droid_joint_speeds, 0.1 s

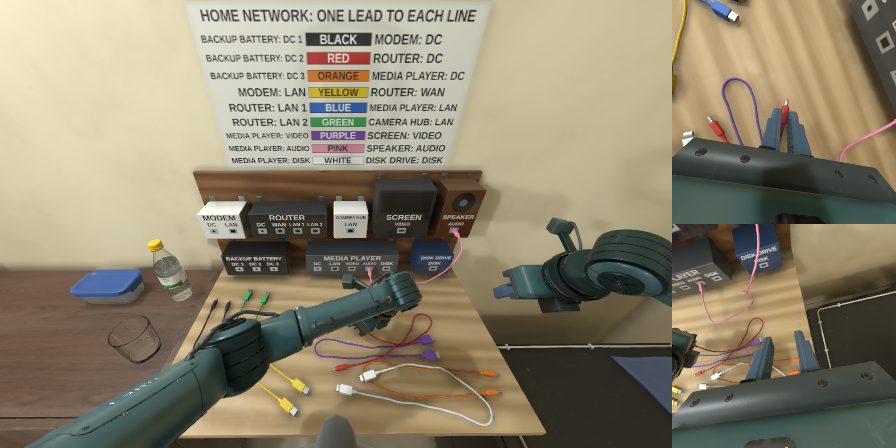R joints 40 84 -42 130 63 -70 48, 424 -343 217, 50 0 -87, 0 -100 0, 30. L joints 53 -12 -75 61 22 -106 119, 477 -39 49, 28 41 -86, 82 -57 -1, 10. Torso joints 493. Base. Head 0 34. Camera 118 0 589, 83 0 -56, 0 -100 0

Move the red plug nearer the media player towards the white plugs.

[0.01, -0.02, 0.00, 0.01, -0.01, -0.02, 0.01, 0.73, -0.02, -0.19, -0.14, -0.44, -0.01, 0.42, -0.17, 1.00, 0.000, 0.000, 0.000, 0.00, 0.00, 0.00]
